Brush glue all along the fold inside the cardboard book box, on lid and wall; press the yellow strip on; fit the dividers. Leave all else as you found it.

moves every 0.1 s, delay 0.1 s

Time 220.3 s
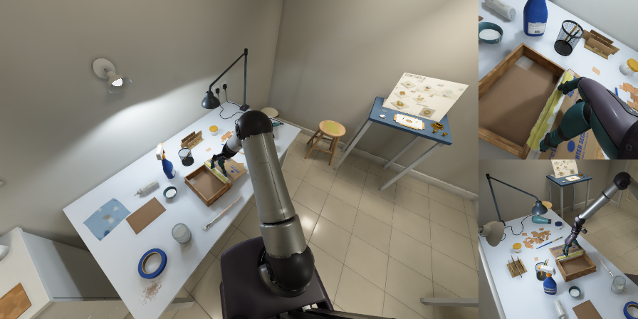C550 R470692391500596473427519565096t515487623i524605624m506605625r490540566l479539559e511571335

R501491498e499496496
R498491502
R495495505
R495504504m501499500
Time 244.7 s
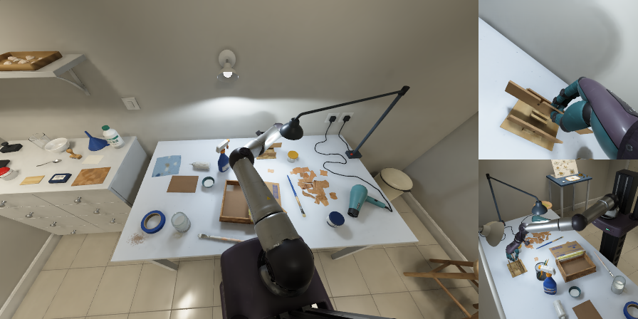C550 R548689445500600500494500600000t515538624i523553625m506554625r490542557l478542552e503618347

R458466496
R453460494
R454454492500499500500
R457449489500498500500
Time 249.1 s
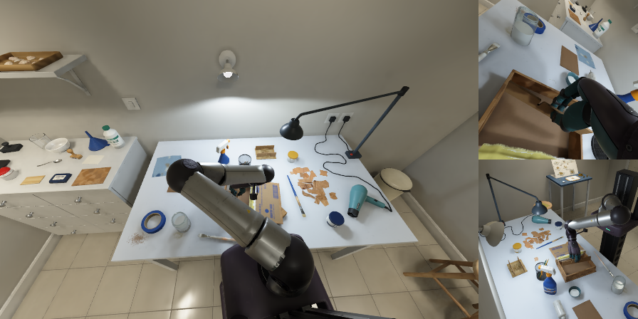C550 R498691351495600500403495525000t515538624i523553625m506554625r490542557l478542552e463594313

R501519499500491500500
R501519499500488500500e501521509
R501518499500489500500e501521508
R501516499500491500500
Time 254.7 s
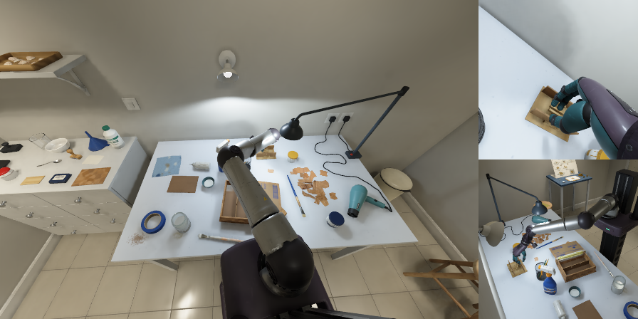C550 R540692436500600499494501600014t515533625i524561625m506561625r490540566l478539559e493611342

R506507499
hold
hold
hold
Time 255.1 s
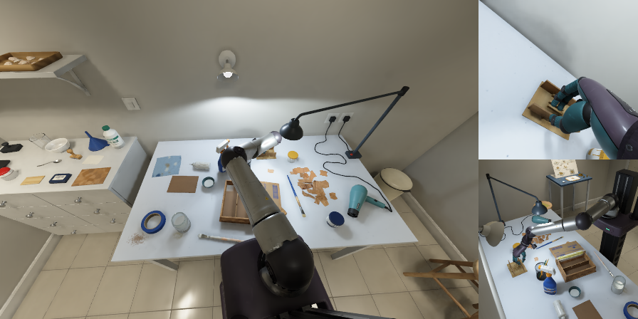C550 R542696436500600500494500600014t515533625i524561625m506561625r490540566l478539559e496613344

hold
hold
hold
R500499499
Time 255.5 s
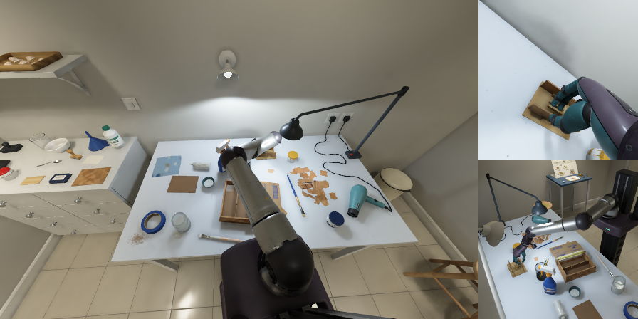C550 R542696436500600500494500600014t515533625i524561625m506561625r490540566l478539559e496613344

hold
hold
R500506498
R501512498
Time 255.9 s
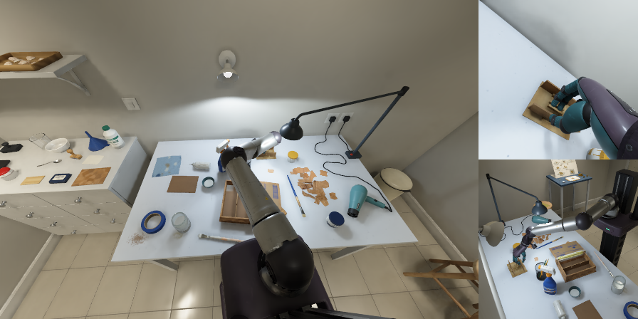C550 R542696436500600500494500600014t515533625i524561625m506561625r490540566l478539559e496613344

R501518498
R501518499
R501512499
hold
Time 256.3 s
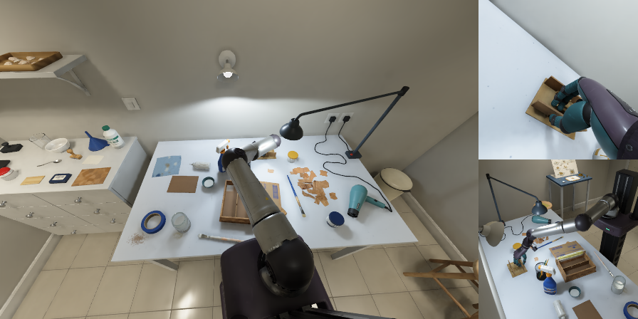C550 R542702436500600499494501600014t515533625i524561625m506561625r490540566l478539559e497616344

hold
R500500499t500506500i500495500m500495500
hold
Rt500506500i500495500m500495500
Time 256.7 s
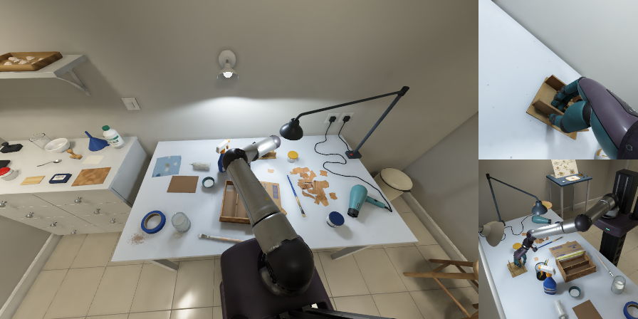C550 R542702436500600500494500600009t515535625i524559626m507558625r490540566l478539559e497617345

Rt500506500i500494500m500495500
Rt500505500i500495500m500495500
Rt500504499i500499500m500499500
Rt501508497i499498498m499498498r500500499l500500499
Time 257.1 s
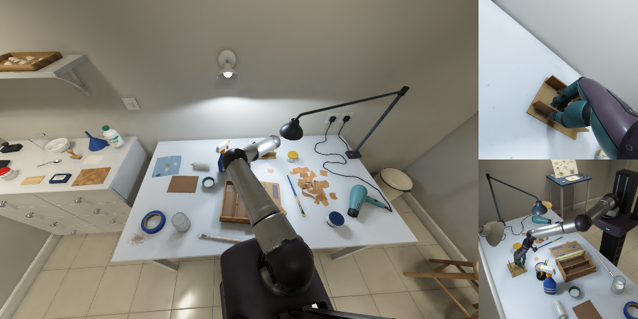C550 R542702436500600500494500600001t515538626i524554626m507554626r490540566l478539559e497616345

Rt501510496i499497498r500500497l501500497
Rt501510497i499495498m499495498
Rr500500497l501501497
Rr500500497l501500498
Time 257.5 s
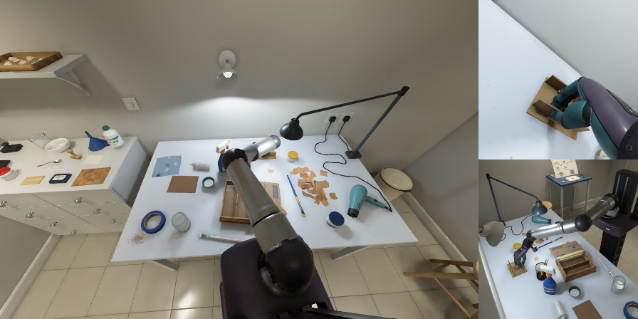C550 R542702436500600500494500600000t515540625i524555626m506555626r490540563l479539557e497617345

R501497499m500495498l500500498
R501492499r500500497l500500498
R501485499e496497498
R500478499e496492498
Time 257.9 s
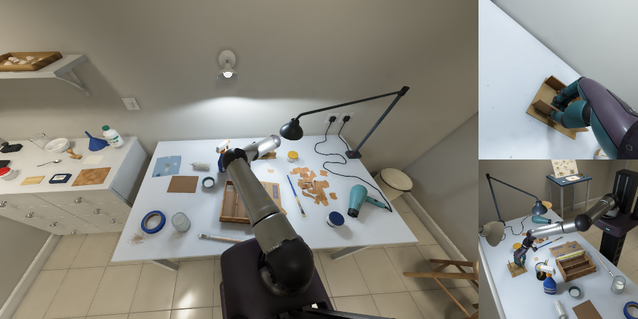C550 R542701436500600500494500600000t515540625i524555626m506555626r490540560l479540554e496616344

R500473500r500501499l500501499e496487497
R500470500e496486497
R501473499e498486498
R501483499r500501499l500501499e499492499
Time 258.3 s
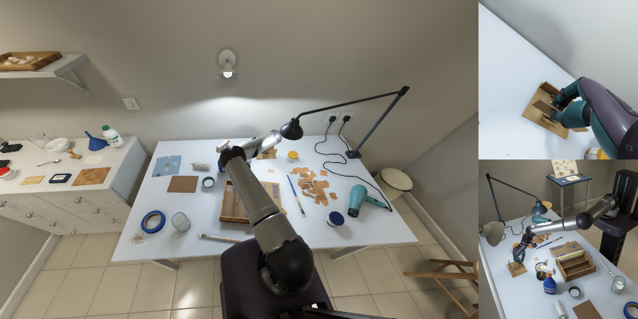C550 R542692436500600500494500600000t515540625i524555626m506555626r490541559l479540553e495612344

hold
hold
Rr499501499
hold
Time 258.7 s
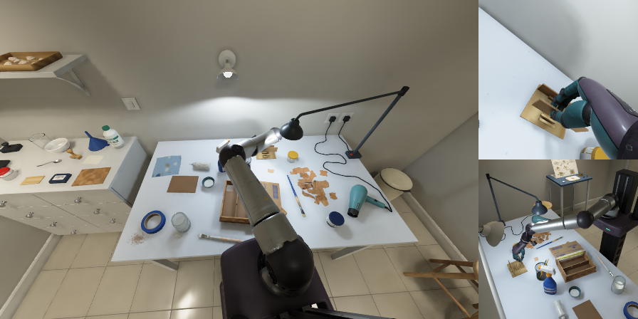C550 R542689436500600500494500600000t515540625i524555626m506555626r490542558l478541552e495610343

R499497499
R488488500
R475476500
R462465500
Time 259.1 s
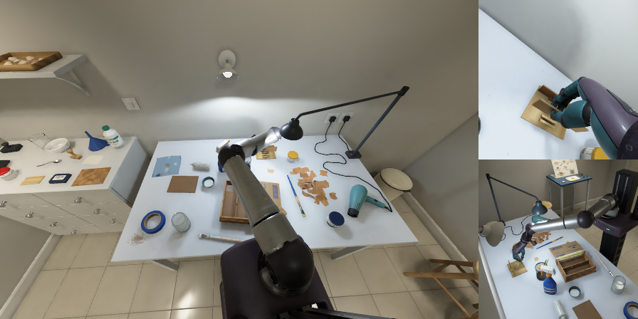C550 R538686436500600500494500600000t515540625i524555626m506555626r490542557l478541552e492608342

R456459498
R456453494
R460450489500501500500e471477475
R467448481501502500500e470475471
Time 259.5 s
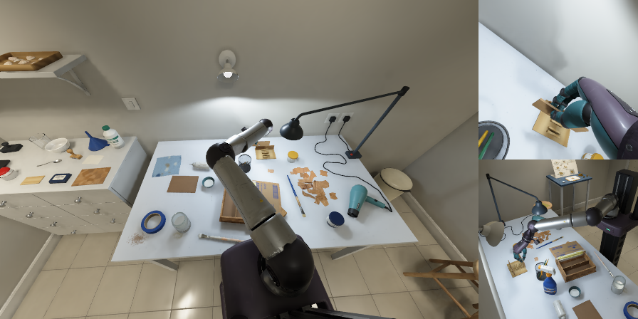C550 R524671434500600500494500600000t515540625i524555626m506555626r490542557l478541552e483600334

R473449473500502499500e470474467
R479457461500502499500e470471462
R485467450500503500500e469473457
R490481441500503500500
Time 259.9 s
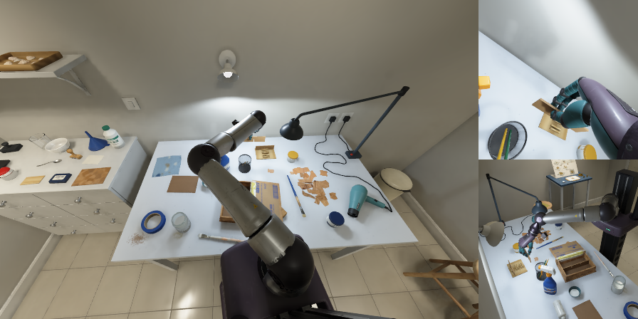C550 R515656423501600501497499600000t515540625i524555626m506555626r490542557l478541552e472590322

R494492436
R495501434500502499500
R494506434500503499500e476488452
R491513435e476494451
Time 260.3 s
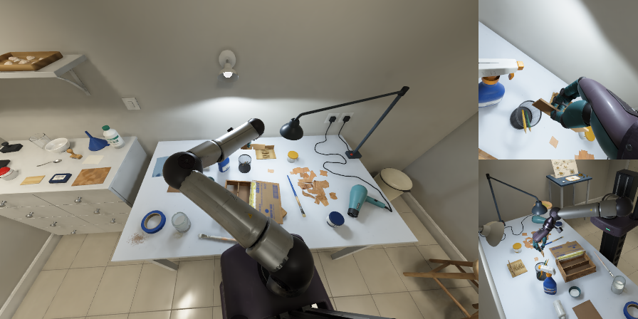C550 R513654401501600502500498600000t515540625i524555626m506555626r490542557l478541552e463583305

R488519438500503499500e478500452
R484527443e478506453
R480533448500502499500e479512454
R476539453499502500500e480518457
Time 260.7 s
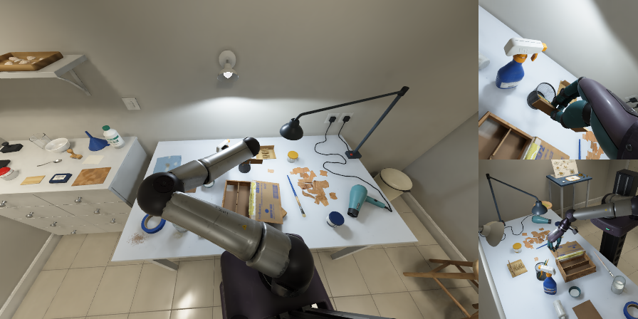C550 R508661383502600502503498600000t515540625i524555626m506555626r490542557l478541552e457583292

R474542457500503500500e482523458
R473544460e484527459
R473544462500502499500e486527458
R476543467500502499500e488528461
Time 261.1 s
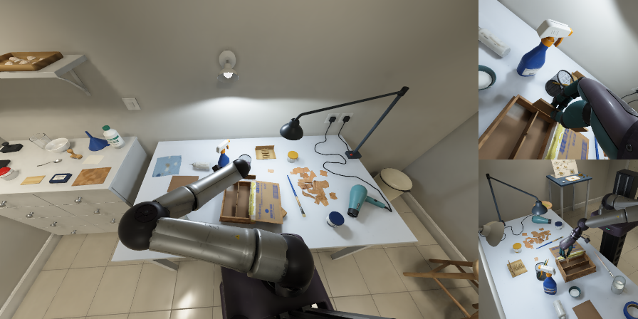C550 R498678367503600502506498600000t515540625i524555626m506555626r490542557l478541552e449593274

R481539473e491526469
R489526482e496519482
R496513491e497509490
Re500502498
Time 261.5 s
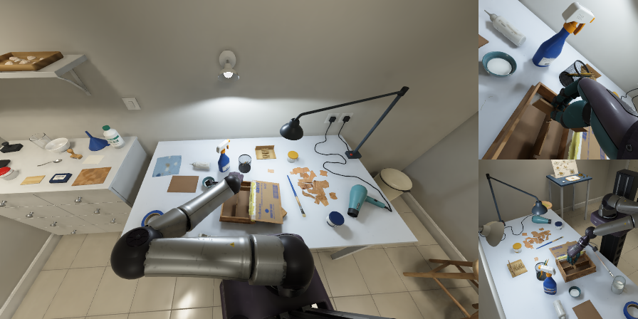C550 R493688361503600502507497600000t515540625i524555626m506555626r490542557l478541552e447599267

hold
hold
hold
R501506499
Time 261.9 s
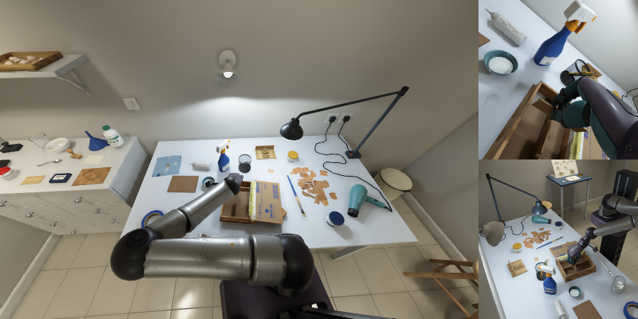C550 R492688360503600502507498600000t515540625i524555626m506555626r490542557l478541552e447600266

R502514499
R503520499e496525501
R502520500
R501519500
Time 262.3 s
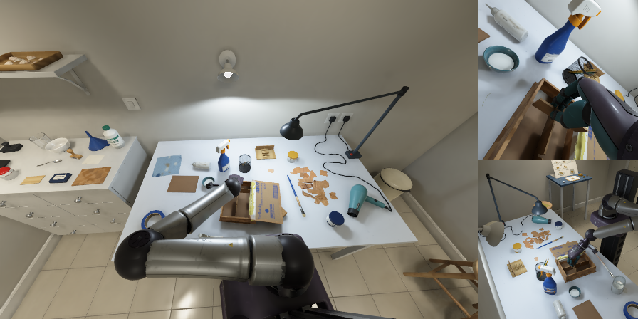C550 R493693360503600502507498600000t515540625i524555626m506555626r490542557l478541552e446604266

R501517500
R501516499
R501514499
R501513499e499516498
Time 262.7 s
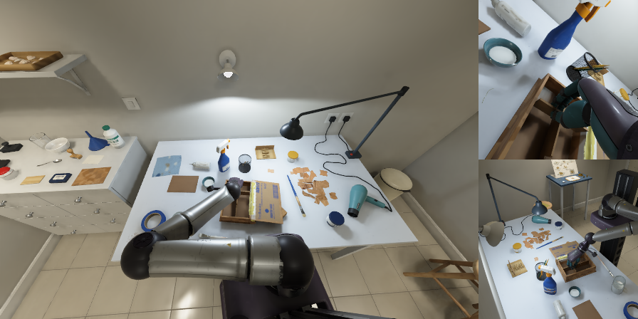C550 R493700360503600502507498600000t515540625i524555626m506555626r490542557l478541552e445612267

R501511499
R501508499
hold
hold
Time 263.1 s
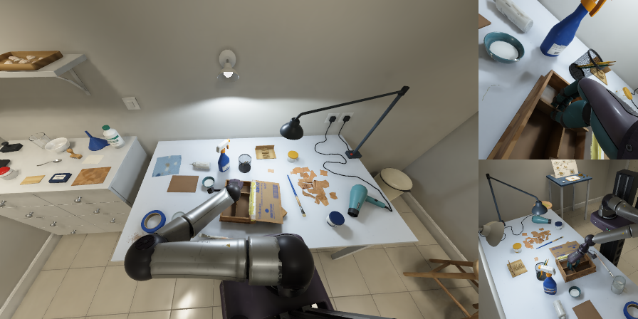C550 R493702360503600502507497600000t515540625i524555626m506555626r490542557l478541552e445615267

hold
Rt500505499i499497500m500497499
Rt500499500i500499500m500499500
Rt500498500i500502500m500502500
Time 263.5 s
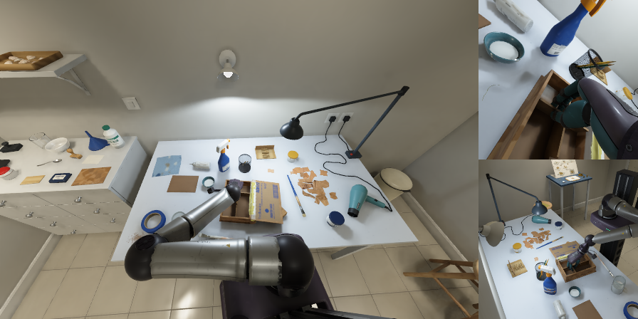C550 R493702360503600502507497600001t515539625i524555626m506555626r490542557l478541552e445615267

Rt500496500i500505500m500505500
Rt500493499i500508499m500508499r500500502l500500502
Rt500494499i500505499m500505499l500499504
Rt500497500i500502500m500502500r500498506
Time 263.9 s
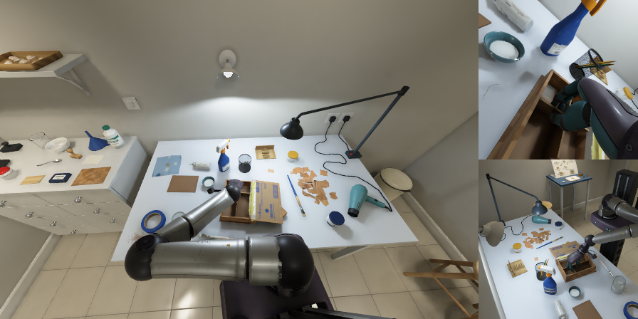C550 R493703360503600502507498600014t515533625i524561625m506561625r490542559l478541554e445616267

Rr500499505l501498504
R501491500t500501500r500500503
R502477501r500500502l501499503
R505462506500499501500r500500502e503468507
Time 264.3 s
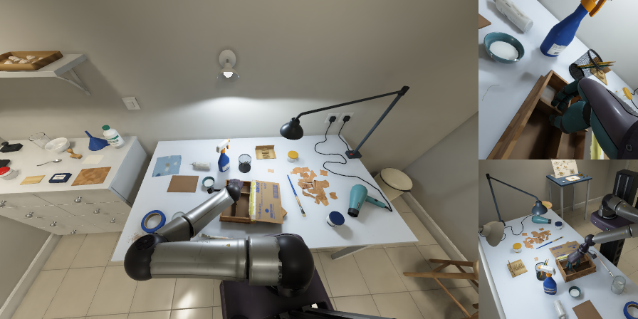C550 R493701360503600502507498600014t515533625i524561626m506561626r490541563l479539558e445615267

R511451513500497501500e505462515
R517444521499496501500r500500501e507459524
R520441526499495501500e511456531
R522441531499495501500e514458535
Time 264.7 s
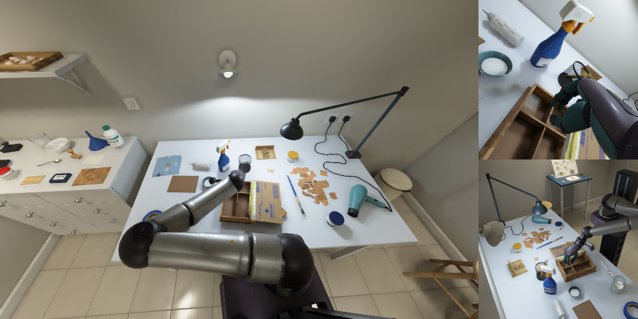C550 R496685365502600502504498600013t515533625i524561626m506561626r490541565l479539559e447603271

R522444536499495501500r500500501e517462538
R523451543499495501500e519471544
R522460551499496501500e520481549
R521471558500497501500e521491553
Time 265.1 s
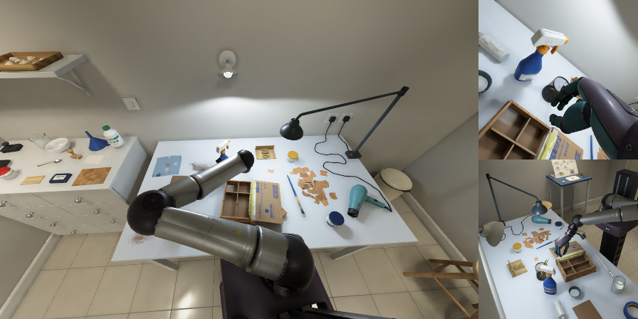C550 R503667379501600501498499600013t515533625i524561626m506561626r490541566l479539559e452590285

R519481562500498501500e523500556
R518490565e524507556
R517495567500499500500e526512555
R516499567e528517553
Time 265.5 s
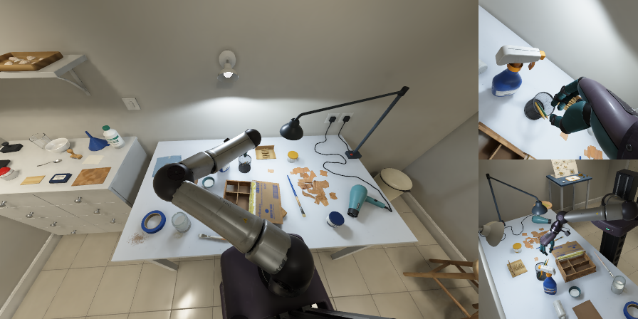C550 R510661403501600500495500600013t515533625i524561626m506561626r490541566l479539559e462590308

R516502567
R519507565
R522513563501499501500
R526522559
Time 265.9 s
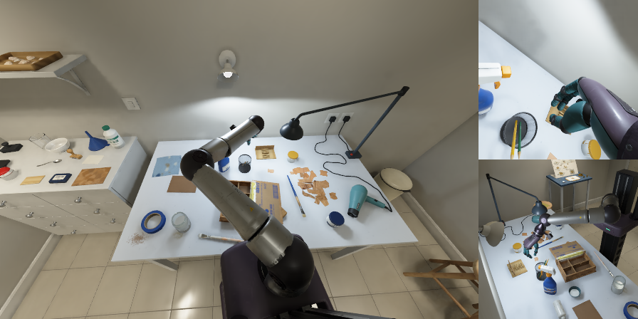C550 R515662423501600499494501600013t515533625i524561626m506561626r490541566l479539559e470594321

R529531554
R532539547
R534544541
R535548534
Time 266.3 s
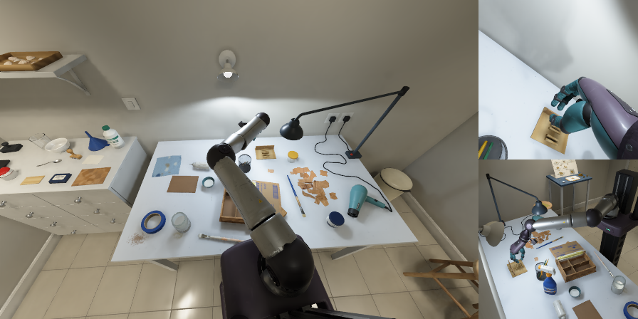C550 R526674443501600499493501600013t515533625i524561626m506561626r490541566l479539559e490606340

R535549530
R533548523
R530544514
R523534506
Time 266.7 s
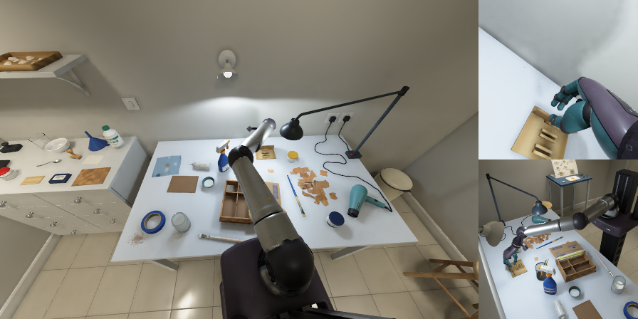C550 R538690452500600499493501600013t515533625i524561626m506561626r490541566l479539559e505618348

R513520502
hold
hold
hold
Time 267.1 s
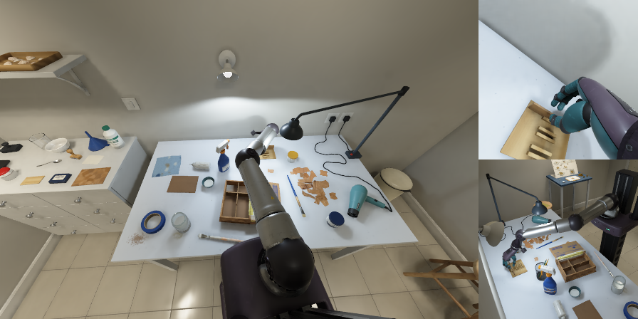C550 R541695453500600500494500600013t515533625i524561626m506561626r490541566l479539559e509621349

hold
R500506499
R500512499500501500500
R501517498
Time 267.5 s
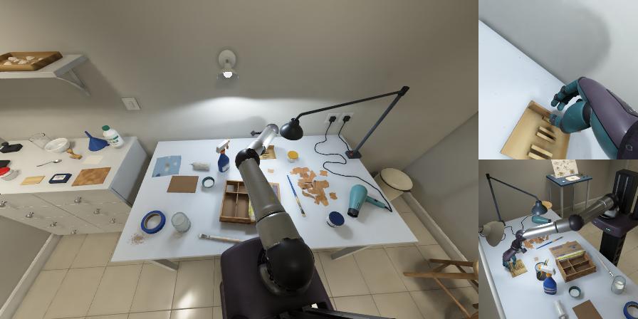C550 R541697453500600500494500600013t515533625i524561626m506561626r490541566l479539559e509622349

R501518498e503514499
R501512499e503511499
Re502507499
hold
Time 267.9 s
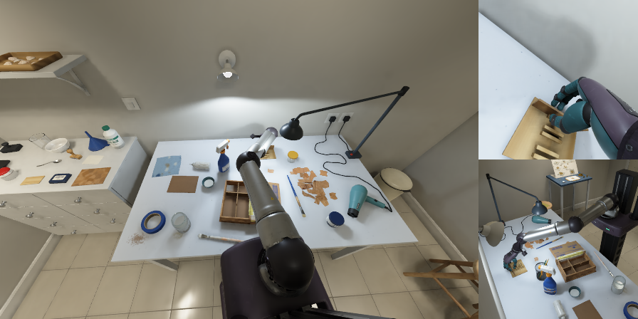C550 R541702453500600500495500600013t515533625i524561626m506561626r490541566l479539559e510626349

Rt500505500i500494500m500494500
R500499499
Rt500505500i500493500m500494500
Rt500505500i500493500m500494500
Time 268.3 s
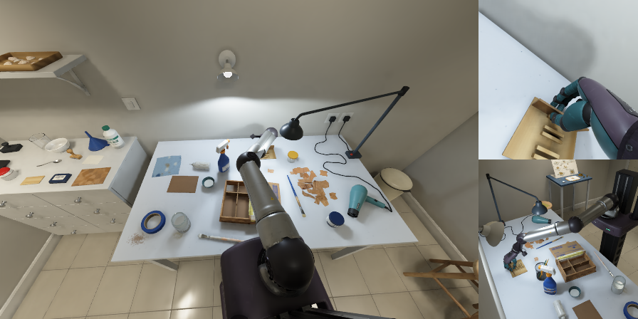C550 R541702453500600500495500600003t515537625i524555626m506556626r490541566l479539559e510626349

Rt500505500m500495500
Rt501504498i499497498m500498498r500500499
Rt501509496i498497497m500498497r500500497l500500498
Ri498498498l501500497
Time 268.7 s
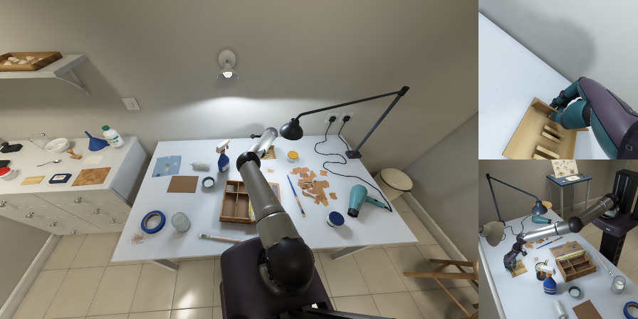C550 R541702453500600500495500600001t515537625i524553626m506554626r490541566l479539559e510626349

Rt501510498i499495499m499495499r500500497
Rt501508498i499494499r500500497l501501497
hold
R501497499t501509497r500500497l500500498
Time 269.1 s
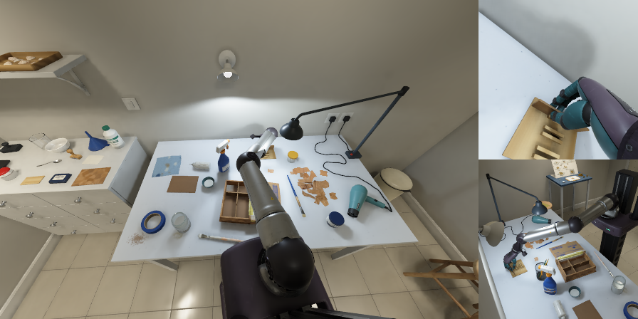C550 R541702453500600500495500600000t515538625i524553626m506554626r490540561l479540555e510626349

R501492499r500500497l500500498
R500485499
R500478499
R500473498r500501499l500501499
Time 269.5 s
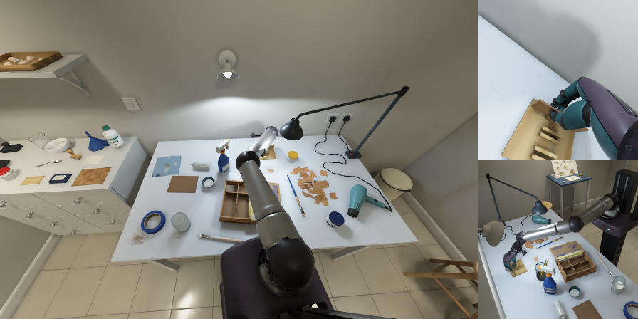C550 R541699453500600500495500600000t515538625i524553626m506554626r490540559l479540553e510625349

R500469499
R500473499
R501483499m500495497r500501499
hold
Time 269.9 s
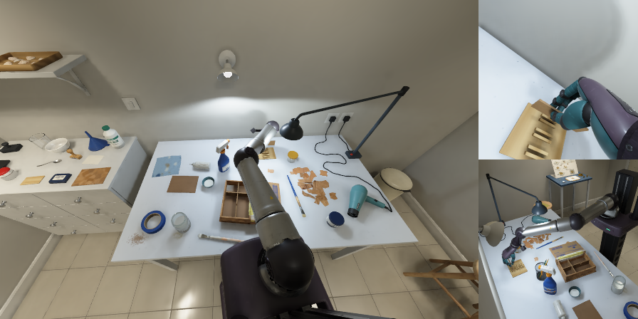C550 R541690453500600500494500600000t515538625i524553626m506553626r490541558l478541552e508619348

hold
hold
R488488492
R475476484
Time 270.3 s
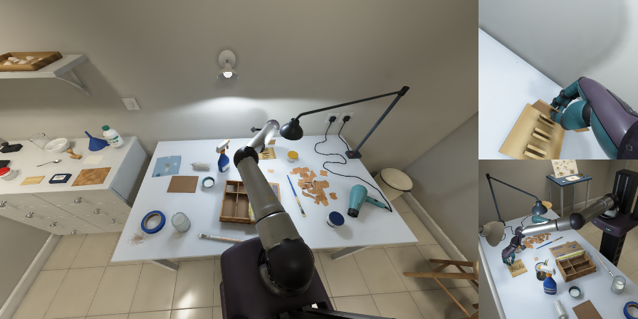C550 R541689453500600500495500600000t515538625i524553626m506553626r490542558l478541552e507618348

R462464477
R458459472e451474477
R459456469
R463453466500501500500
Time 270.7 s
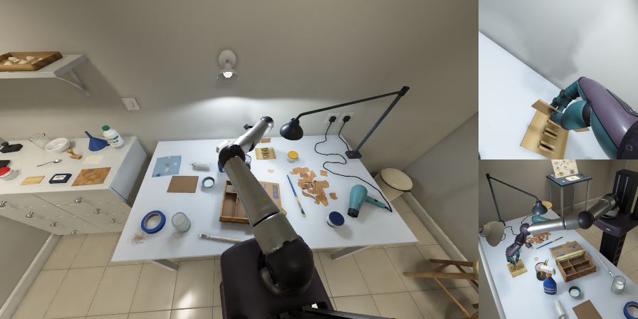C550 R529678446500600500495500600000t515538625i524553626m506553626r490542558l478541552e494611343

R469451462
R474451458500502500500
R480457451500502500500
R484465444500503500500
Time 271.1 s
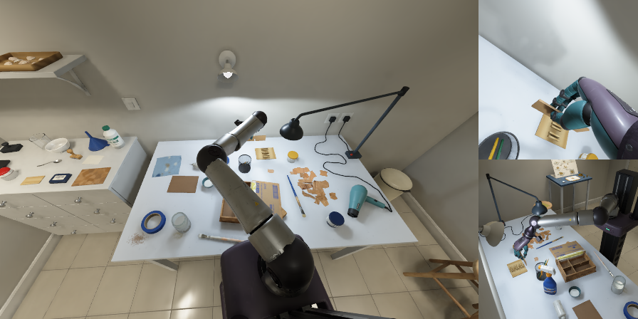C550 R518661433500600501496499600000t515538625i524553626m506553626r490542558l478541552e479599331

R490477437500503500500e466475453
R493488433500503500500e467482451
R496497431500503500500
R495503431
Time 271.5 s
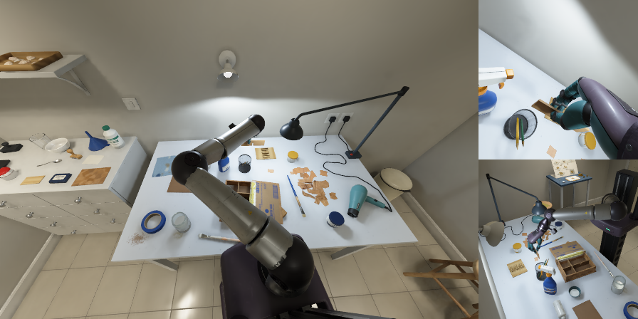C550 R514654409500600503500497600000t515538625i524553626m506553626r490542558l478541552e464588311

R494509431500502500500e475491449
R491514432500503499500e476496447
R488519435e477502446
R484524438500503500500e479506446
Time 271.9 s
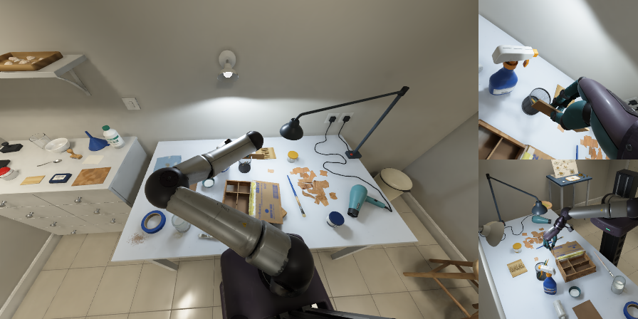C550 R511657389500600503503497600000t515538625i524553626m506553626r490542558l478541552e458586298

R481530441e481512446
R479534443500502500500e483516445
R478536446500502499500e485518442
R477537447500502500500e488521441
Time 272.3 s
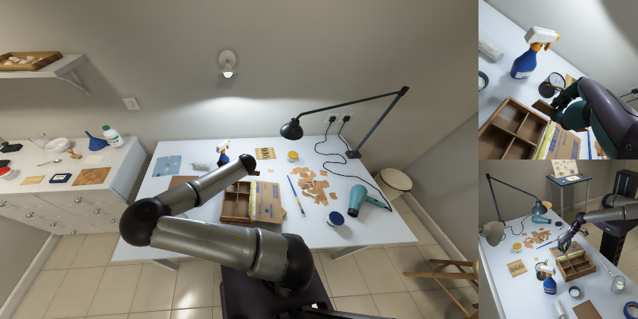C550 R503669366500600504506496600000t515538625i524553626m506553626r490542558l478541552e450591274

R477537447500502500500e493522439
R477537448500502500500e497522437
R480537453e500521442
R483534462500502500500e503521452
